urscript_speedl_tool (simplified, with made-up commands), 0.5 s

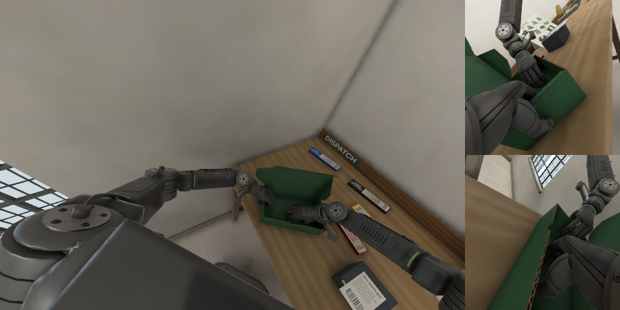R 284 716 233, 1 99 11, -95 -2 33, 47, tips 12 8 104, 18 66 105, 3 70 105, -10 71 102, -23 73 92. L 145 698 296, 17 98 -5, -95 17 27, 21, tips 13 -25 103, 17 -58 105, 4 -59 105, -11 -58 102, -23 -57 92. Base. Head 24 49. Camera 731, 0 76 65, 100 0 0

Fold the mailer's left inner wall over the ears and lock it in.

right: speedl(in_tool([0.000, -0.001, 0.000, 0.00, 0.00, -0.01]), a=5)
right: rq_move(103)
right: set_thumb([0.000, 0.000, 0.000])
right: set_index([0.000, 0.000, 0.000])
right: set_middle([0.000, 0.000, 0.000])
right: set_ring([0.000, 0.000, 0.000])
right: set_little([0.000, 0.000, 0.000])
left: speedl(in_tool([0.002, 0.004, 0.011, -0.08, 0.00, 0.00]), a=5)
left: rq_move(238)
left: set_thumb([-0.001, -0.002, 0.000])
left: set_index([0.001, 0.002, 0.000])
left: set_middle([0.000, 0.002, 0.001])
left: set_ring([0.000, 0.002, -0.001])
left: set_little([0.000, 0.003, 0.000])
set_base([0.000, 0.000, 0.000])
set_head([0.00, 0.00])
